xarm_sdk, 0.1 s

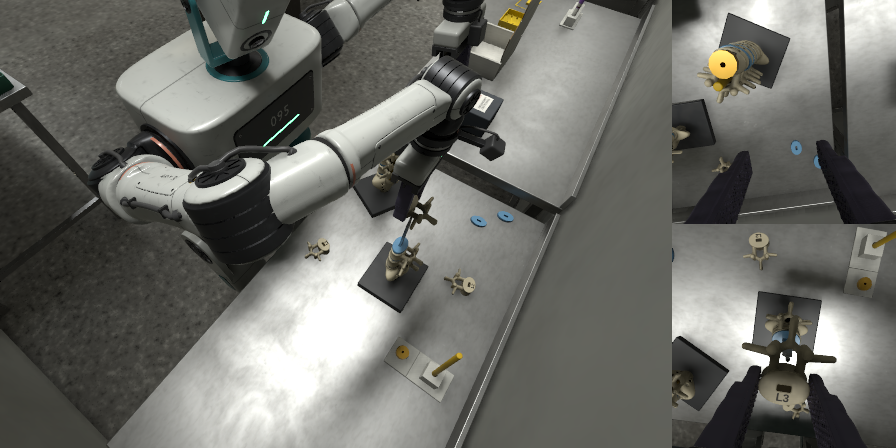R 400 54 325, 0 0 -100, 0 -100 0, 46. L 343 329 365, 20 1 -98, -1 100 0, 65. Base. Camera 495 -337 873, -28 43 -86, 82 58 2
right.set_servo_cartesian([400.2, 54.1, 324.8, -180.0, 0.1, 0.3])
right.set_gripper_position(308)
left.set_servo_cartesian([343.5, 329.3, 364.9, 179.8, 11.5, -179.2])
left.set_gripper_position(434)
base.move(0.0, 0.0, 0.0)

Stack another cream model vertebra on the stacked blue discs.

right.set_servo_cartesian([408.7, 53.2, 322.8, -180.0, 0.1, 0.8])
right.set_gripper_position(269)
left.set_servo_cartesian([343.5, 329.4, 364.7, 179.8, 11.5, -179.2])
base.move(-0.1, 0.0, 0.0)
